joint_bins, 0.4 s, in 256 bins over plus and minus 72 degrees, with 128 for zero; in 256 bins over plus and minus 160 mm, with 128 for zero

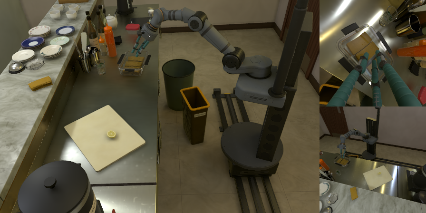R joints -27 33 44 55 5 60 38, 816 83 896, 53 22 -82, 77 29 58, 27. Torso joints 580. Base. Camera 23 1463 1807, 32 -68 -66, -92 -38 -5

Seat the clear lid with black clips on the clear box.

125 152 119 155 177 137 44 72 128 128 128 128
